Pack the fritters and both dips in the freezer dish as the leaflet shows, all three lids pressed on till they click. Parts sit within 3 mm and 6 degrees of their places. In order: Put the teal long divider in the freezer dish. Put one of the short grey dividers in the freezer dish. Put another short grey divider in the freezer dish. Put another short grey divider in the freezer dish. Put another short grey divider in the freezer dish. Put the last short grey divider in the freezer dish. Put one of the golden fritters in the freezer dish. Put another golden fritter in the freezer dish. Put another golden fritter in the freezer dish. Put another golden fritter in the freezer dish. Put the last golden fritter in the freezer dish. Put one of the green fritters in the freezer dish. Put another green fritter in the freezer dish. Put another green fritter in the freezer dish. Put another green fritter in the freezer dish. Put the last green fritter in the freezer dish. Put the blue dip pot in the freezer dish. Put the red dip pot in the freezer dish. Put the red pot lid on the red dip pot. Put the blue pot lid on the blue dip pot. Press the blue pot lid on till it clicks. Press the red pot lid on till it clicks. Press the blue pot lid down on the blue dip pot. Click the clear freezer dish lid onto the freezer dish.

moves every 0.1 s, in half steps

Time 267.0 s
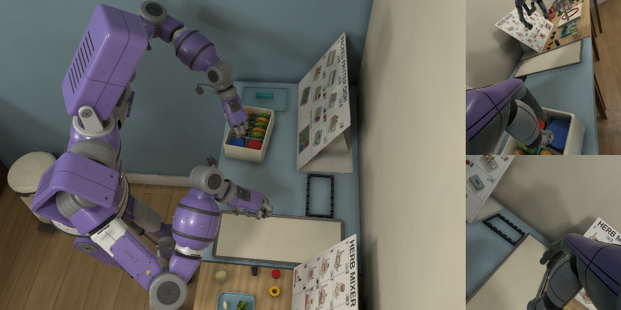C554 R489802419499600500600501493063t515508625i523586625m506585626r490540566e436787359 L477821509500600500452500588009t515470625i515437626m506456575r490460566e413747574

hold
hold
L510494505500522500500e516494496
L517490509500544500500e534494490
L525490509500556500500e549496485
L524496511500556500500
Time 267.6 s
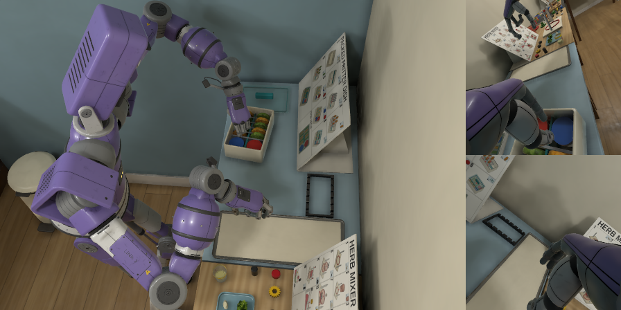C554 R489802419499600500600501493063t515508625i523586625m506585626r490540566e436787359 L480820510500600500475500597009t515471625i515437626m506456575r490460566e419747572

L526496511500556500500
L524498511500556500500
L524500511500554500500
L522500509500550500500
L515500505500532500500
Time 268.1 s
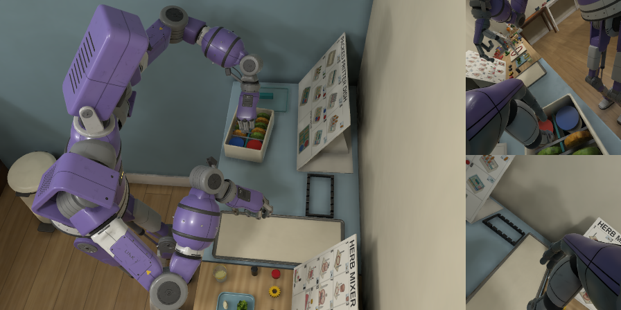C554 R489802419499600500600501493063t515508625i523586625m506585626r490540566e436788359 L486819513500600499523501597009t515471625i515437626m506456575r490460566e433748565

hold
hold
L499500501
Li500499500
Lt500504501i500493502m499500503
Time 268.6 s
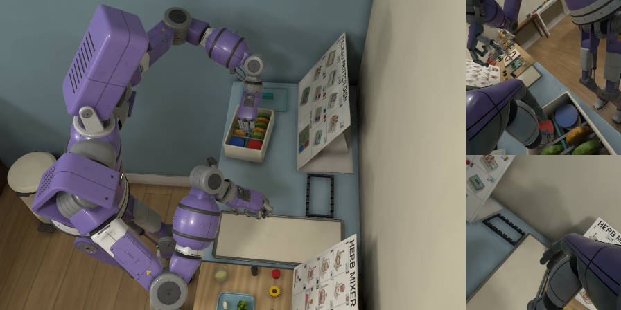C554 R489802419499600500600501493063t515508625i523586625m506585626r490540566e436788359 L487819513500600499528501596009t515471625i515436626m506456575r490460566e434749564

Lt500515502i501487502m499495522
Lt500530501i505471501m498472543
Lt501533498i507468498m498449543
Li505480498m499448525
Lt500514497i504488497m503466506
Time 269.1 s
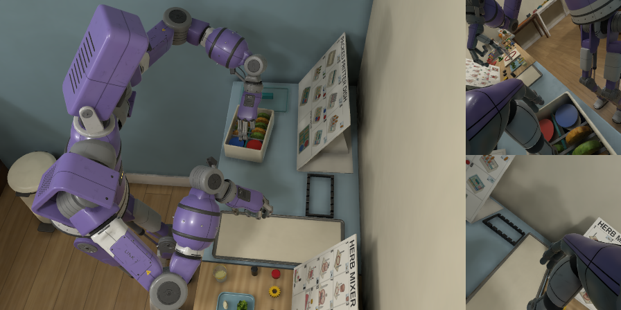C554 R489802419499600500600501493063t515508625i523586625m506585626r490540566e436788359 L487819513500600499528501596086t515506625i521400626m504410626r490460566e434748564

Lm503484500
hold
L501498501500496500500t500496501i501503501m500503500
L504486510501474499500t500490502i500509501m500510500
L506474521501450499500t500485501i500512501m500511500e455482525
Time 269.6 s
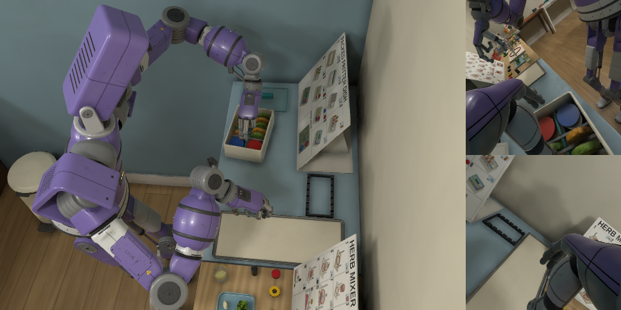C554 R489802419499600500600501493063t515508625i523586625m506585626r490540566e436788359 L488818514500600500516500599087t515505625i523403626m506402626r490460566e433748565

L509470533500436500500t500488500i500510499m500511499
L510476537499434501500t500491499i500509499m500511499
L511488539499432501500t500490500i500510500m500512500
L514490542500434500500t500487500i500512500m500512500
L514496544500434500500t500488500i500512500m500512500
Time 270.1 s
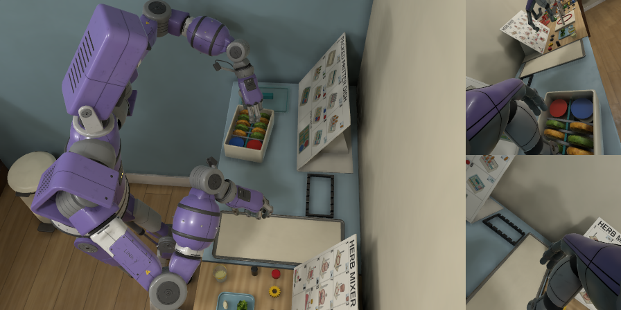C554 R489802419499600500600501493063t515508625i523586625m506585626r490540566e436787359 L491813524499600500457500590050t515485625i524420625m506420625r490460566e418745572

L512500543500434500500t500490500i500512500m500512500
L511504541500434500500t500492500i500505500m500505500
L512506543501432499500t500498500i500505500m500505500
L512508543501432499500t500497500
L512510543500432500500r500500499
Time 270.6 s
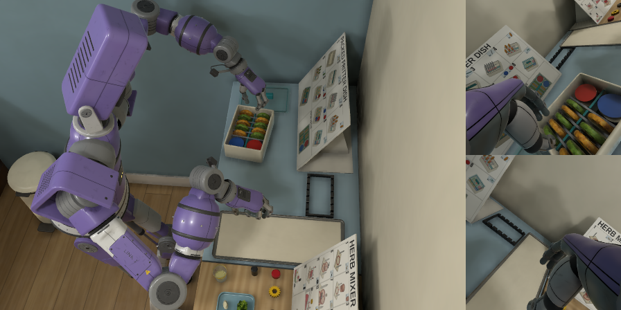C554 R489802419499600500600501493063t515508625i523586625m506585626r490540566e436787359 L494814536500600500414500550031t515477625i524431625m506431625r490460566e408745575

L513512540499434499500r500501500
L513512540500434500500r500500501
L513514540500432500500r500500501
L514514542500432500500
L513516540501434499500
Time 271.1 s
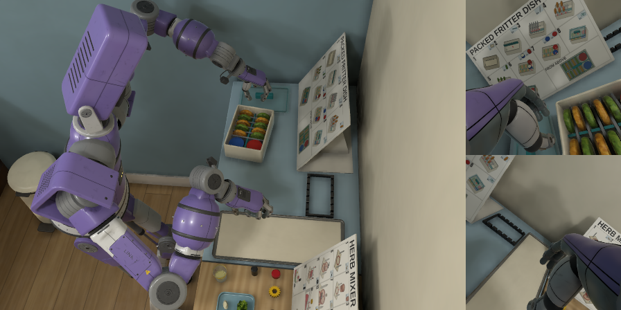C554 R489802419499600500600501493063t515508625i523586625m506585626r490540566e436787359 L497818546500600499400500493029t515476625i524431625m506431625r490460567e407746575

L515516540501432499500
L513518540500432500500
L513518540500432500500e544500489
L513522540501430501500
L515520540503430500500
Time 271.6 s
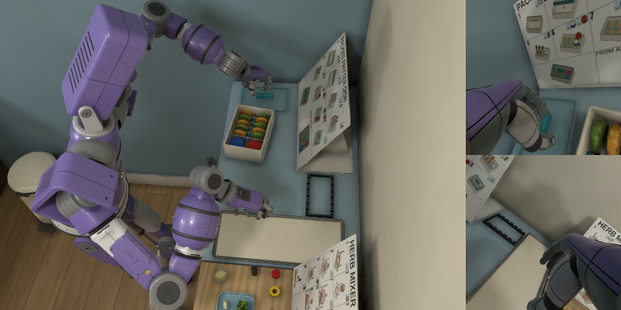C554 R489802419499600500600501493063t515508625i523586625m506585626r490540566e436787359 L500823556500600499422500438029t515476625i523431625m506431625r490460567e416746573

L511522539501432501500
L511522539500434500500
L511524536500436500500
L510524534501434501500
L510522529501442501500
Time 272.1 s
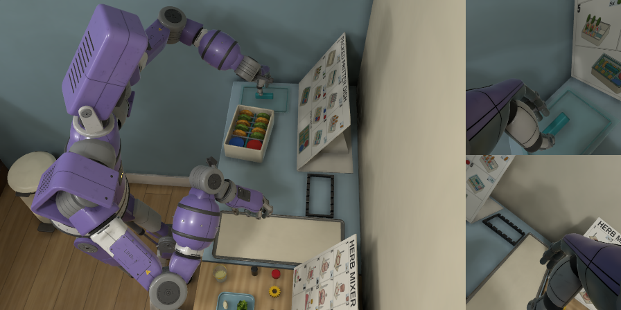C554 R489802419499600500600501493063t515508625i523586625m506585626r490540566e436787359 L503829566500600500470499404029t515476625i523431625m506431625r490460567e429749567

L509520524501450501500e548508472
L505512514501470499500
hold
hold
hold
